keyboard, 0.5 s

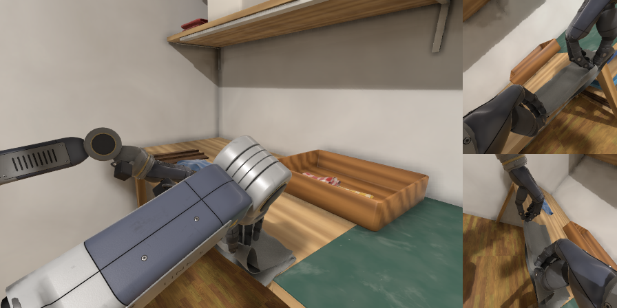R 5 283 394, 0 99 14, -1 -14 99, 0, tips 16 42 121, 20 57 124, 4 57 124, -13 55 122, -28 56 109. L -99 283 535, 26 96 10, -89 28 -36, 0, tips 16 -41 122, 21 -54 124, 4 -54 124, -13 -51 122, -27 -53 109. Base. Camera 1070, 0 27 96, 100 -1 0

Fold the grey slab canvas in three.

R> a4 f1 s3 e2 L> a11 f1 s8 l1
